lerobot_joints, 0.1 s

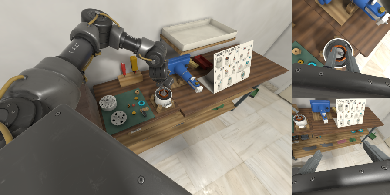R joints 6 82 28 139 -66 2 -93, 450 -379 440, 72 42 -56, 66 -66 35, 110. L joints 95 32 -113 105 -57 -30 -24, 607 221 191, 50 -2 -86, -5 -100 0, 25. Torso joints 830. Base. Head 33 52. Camera 113 41 719, 52 34 -79, 54 -84 0
{"right_j1.pos": 6.3, "right_j2.pos": 81.6, "right_j3.pos": 28.5, "right_j4.pos": 138.7, "right_j5.pos": -66.3, "right_j6.pos": 1.7, "right_j7.pos": -93.2, "right_grip.pos": 100, "left_j1.pos": 94.7, "left_j2.pos": 32.4, "left_j3.pos": -113.1, "left_j4.pos": 105.3, "left_j5.pos": -57.4, "left_j6.pos": -29.6, "left_j7.pos": -24.2, "left_grip.pos": 22, "t1.pos": 829.8, "forward.pos": 0.0, "left.pos": 0.0, "turn_left.pos": 0.0, "pan.pos": 32.8, "tilt.pos": 51.7}

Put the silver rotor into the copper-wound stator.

{"right_j1.pos": 6.3, "right_j2.pos": 81.6, "right_j3.pos": 28.5, "right_j4.pos": 138.8, "right_j5.pos": -66.3, "right_j6.pos": 1.7, "right_j7.pos": -93.2, "right_grip.pos": 100, "left_j1.pos": 94.7, "left_j2.pos": 32.4, "left_j3.pos": -113.1, "left_j4.pos": 105.4, "left_j5.pos": -57.4, "left_j6.pos": -29.7, "left_j7.pos": -24.2, "left_grip.pos": 25, "t1.pos": 829.7, "forward.pos": 0.1, "left.pos": 0.0, "turn_left.pos": 0.0, "pan.pos": 32.7, "tilt.pos": 51.7}
